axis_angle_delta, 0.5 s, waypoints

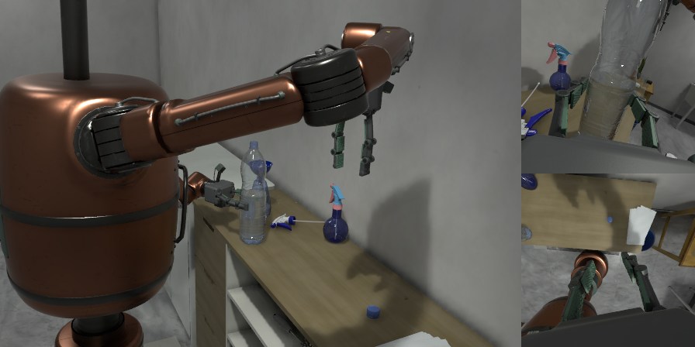R 553 -218 423, 0 1 -100, 34 -94 0, 60. L 538 301 142, 48 -88 1, -88 -48 1, 89. Camera -90 -1162 755, 39 87 -31, 92 -40 2

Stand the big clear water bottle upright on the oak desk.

right position: 0.0 0.0 0.0
left position: -0.2 0.2 -0.3; rotation: 0.64 -0.77 -0.10 0.1; gripper: 12.5
